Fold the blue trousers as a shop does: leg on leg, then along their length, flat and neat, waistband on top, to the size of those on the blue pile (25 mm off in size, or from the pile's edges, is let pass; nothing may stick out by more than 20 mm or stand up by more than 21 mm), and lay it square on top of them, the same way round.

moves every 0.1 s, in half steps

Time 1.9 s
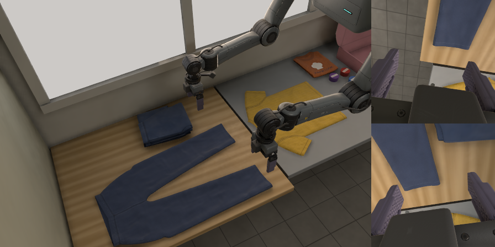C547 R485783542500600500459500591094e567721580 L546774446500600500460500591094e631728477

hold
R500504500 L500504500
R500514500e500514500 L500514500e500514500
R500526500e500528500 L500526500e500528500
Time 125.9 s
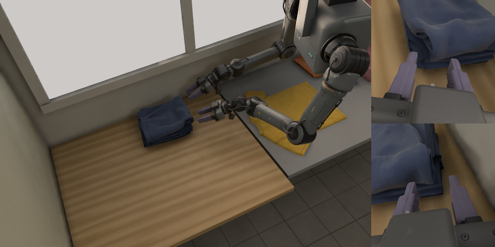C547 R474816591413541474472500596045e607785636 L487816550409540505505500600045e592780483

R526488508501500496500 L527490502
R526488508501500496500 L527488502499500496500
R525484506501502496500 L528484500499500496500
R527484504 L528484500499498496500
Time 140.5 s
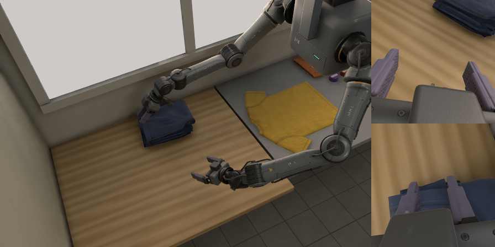C547 R415808545439577481470500595040e532758592 L486807468432540561567500575094e604748433

hold
hold
R500504502
R500510502
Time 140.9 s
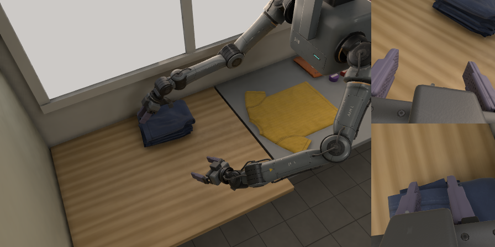C547 R415808545438576481470500595040e532758592 L486807468432540561567500575094e604748433

R502512500
R500510498
R500512500
R500512500
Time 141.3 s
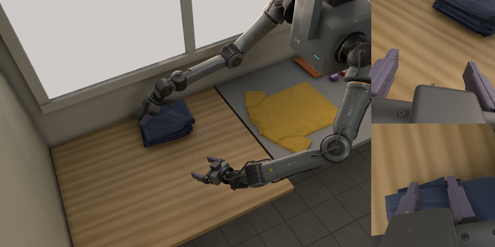C547 R416811545438576481470500595040e532758592 L486807468432540561567500575094e604748433

R502512500
R502510500
R500510500
R500512500
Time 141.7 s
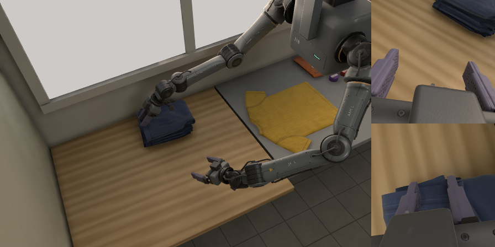C547 R416813545438576481470500595040e532758592 L486807468432540561567500575094e604748433

R500512500
R502512502
R500510500
R500510500
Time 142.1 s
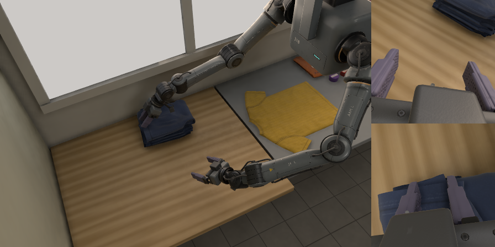C547 R416816545438576481470500595040e532758591 L486807468432540561567500575094e604748433

R500510500
R502512500
R502512500
R500512500
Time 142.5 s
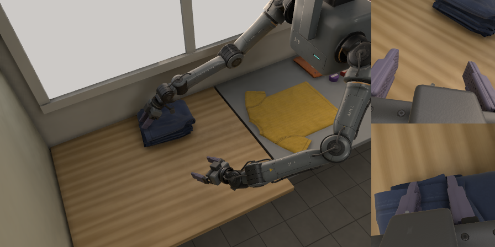C547 R416818545438576481470500595040e531757591 L486807468432540561567500575094e604748433

R500510500
R500510500
R502514502
R502512502
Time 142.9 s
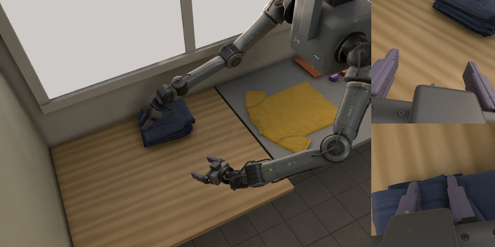C547 R416821545438576481470500595040e531756590 L486807468432540561567500575094e604748433

R502512500
R502514500
R502514500
R502514500
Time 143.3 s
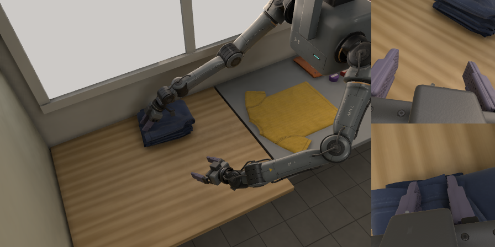C547 R416823545438576481470500595040e530756590 L486807468432540561567500575094e604748433

R502512500
hold
R504506500
hold
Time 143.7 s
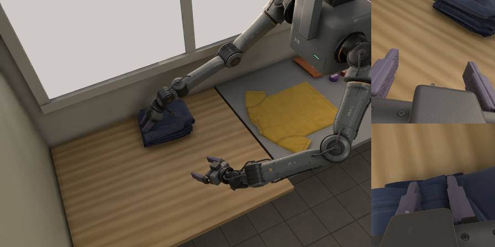C547 R416824545438576481470500595040e530755590 L486807468432540561567500575094e604748433

hold
R502492500
R504478500
R504468502
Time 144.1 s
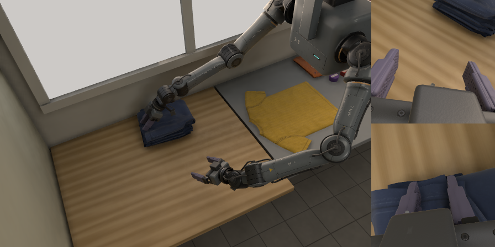C547 R417821545438576481470500595040e531757590 L486807468432540561567500575094e604748433

R504462504
R505460507
R515462512
R528466521
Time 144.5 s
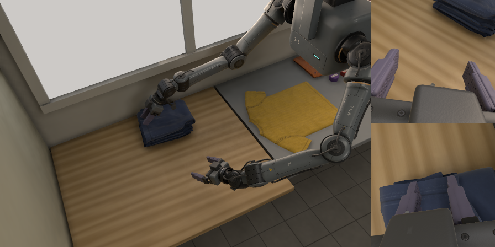C547 R419812548438576481470500595040e535762594 L486807468432540561567500575094e604748433

R539470530
R545478535
R543488534
R539496534
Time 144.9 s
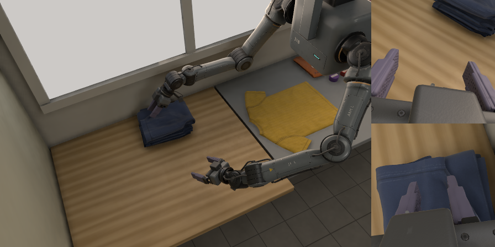C547 R429808555438576481470500595040e544771601 L486807468432541561567500574094e604748433

R537500530
R535504528
R531506527
R528506523
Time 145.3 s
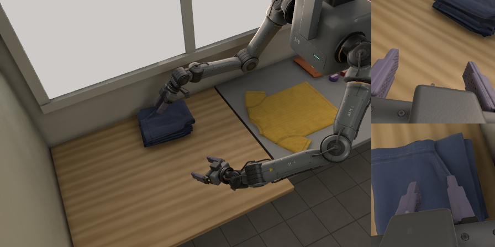C547 R436809561438576481470500595040e553777606 L486807468432541561567500575094e604748433

R520504518
R511502511
hold
R500502500
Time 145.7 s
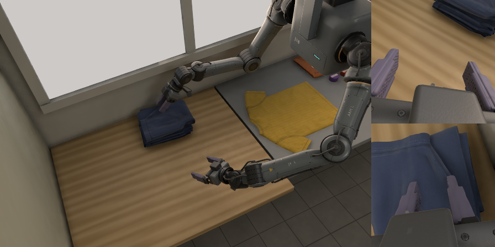C547 R438809563438576481470500595040e556778607 L486807468432540561567500575094e604748433

hold
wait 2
R500502500
R500506500
R498512500
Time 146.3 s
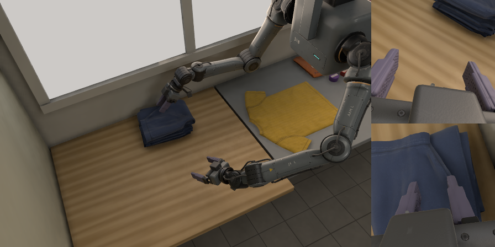C547 R439810563439577481470500595040e556779607 L486807468432540561567500575094e604748433

R498512500
R498510500
R500510500
R500512500
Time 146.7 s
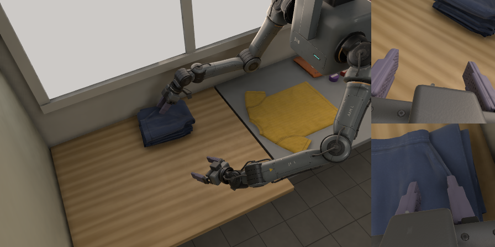C547 R438812563438576481470500595040e556778608 L486807468432540561567500575094e604748433

R500512500
R500512500
R500512500
R498512500
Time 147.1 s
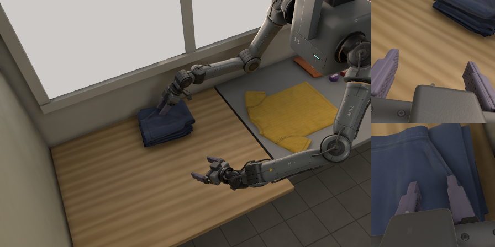C547 R438815563438576481470500595040e556779608 L486807468432540561567500575094e604748433

R498510500
R498510500
R500510500
R500512502
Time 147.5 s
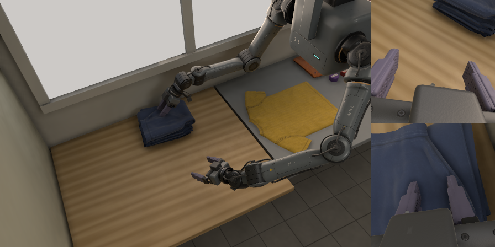C547 R438817563438576481470500595040e556778608 L486807468432540561567500575094e604748433

R500512502
R500512500
R500512500
R500512500
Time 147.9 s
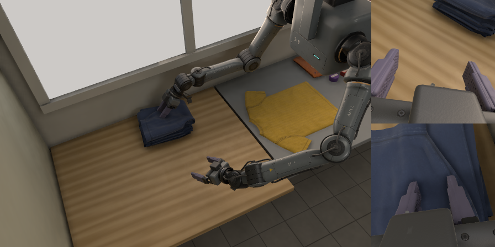C547 R438820563438576481470500595040e556778608 L486807468432540561567500575094e604748433

R498512500
R498512500
R500514502
R500514502
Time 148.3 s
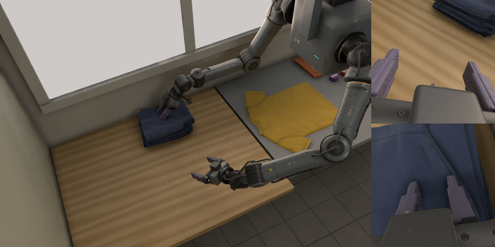C547 R437822563438576481470500595040e555778608 L486807468432540561567500575094e604748433

R502496500
hold
hold
hold
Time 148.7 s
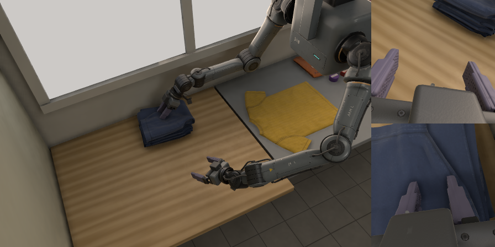C547 R437821563438576481470500595040e555778608 L486807468432540561567500575094e604748433

hold
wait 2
R500492502
R500480502
R500472502
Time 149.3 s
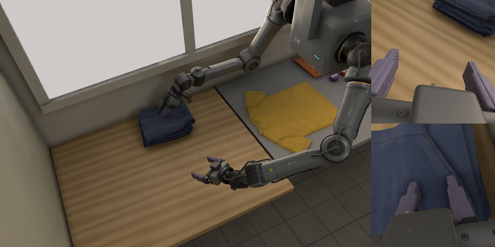C547 R438819564439577481470500595040e555778608 L486807468432540561567500575094e604748433

R500466500
R504462498
R510462501
R516466502
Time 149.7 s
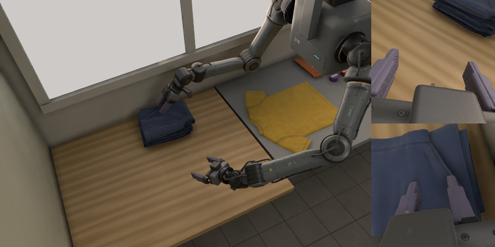C547 R439810564438576481470500595040e556779608 L486807468432540561567500575094e604748433

R520468502
R520472502
R516480500
R510490499
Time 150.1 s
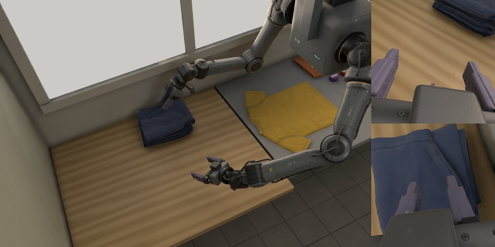C547 R443805564438576481470500596040e559780608 L486807468432540561567500575094e604748433

hold
hold
hold
R509488495500498502512
R519478488500496502529
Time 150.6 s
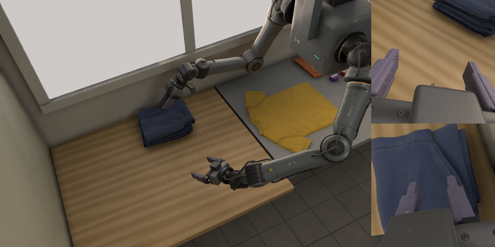C547 R444804564438576480470500595040e560780608 L486807468432540561567500575094e604748433

R528472483500496504500
R532466481498494504540
R536464478498492504540
R541464472497492506530
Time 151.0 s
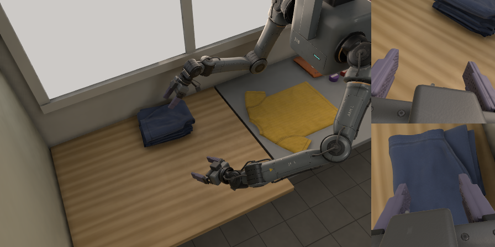C547 R451797559437574477465500594078e564782608 L486807468432541561567500575094e604748433

R545468468497488506500
R550472467497486506500
R552474463497486508500
R554474459495486508500
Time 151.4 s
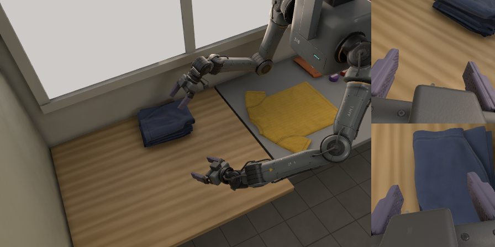C547 R462790552436570469457500590094e572785607 L486807468432541561567500575094e604748433

R555476457495484506500
R555480457495484506500
R552484459497486506500
R550486461497488506500
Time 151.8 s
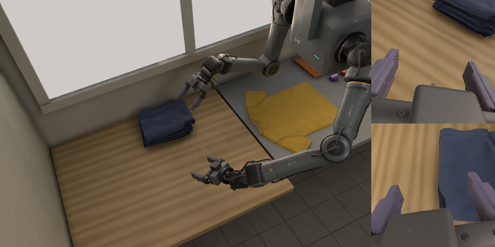C547 R474785543437566460447500585094e580786605 L486807468432541561567500575094e604748433

R546490462495488506500
R544494464498488504500
R537496468498490504500
R528500477498494502500
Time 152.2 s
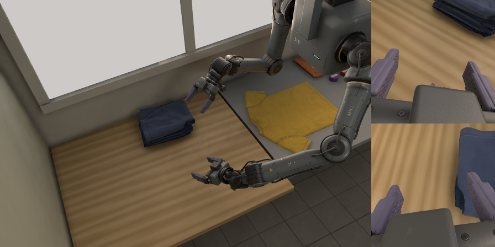C547 R483784535438563453440500580094e585787608 L486807468432541561567500575094e604748433

R515500487498496502500
R505500494
hold
hold
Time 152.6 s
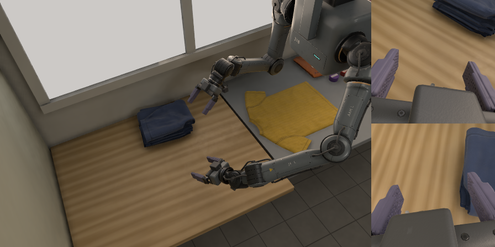C547 R485784533438562452438500579094e585787608 L486807468432540561567500575094e604748433

hold
hold
hold
hold
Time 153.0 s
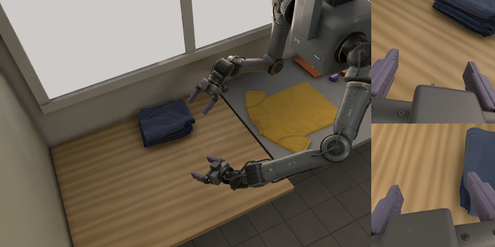C547 R485784533438562452438500579094e586787608 L486807468432540561567500575094e604748433

hold
hold
hold
hold
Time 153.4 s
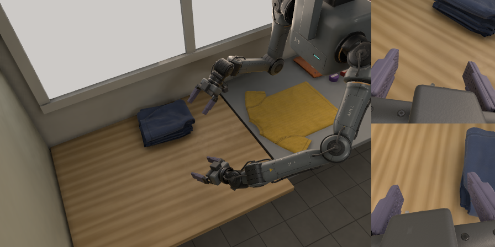C547 R485784533438562452438500579094e586787608 L486807468432540561567500575094e604748433

done
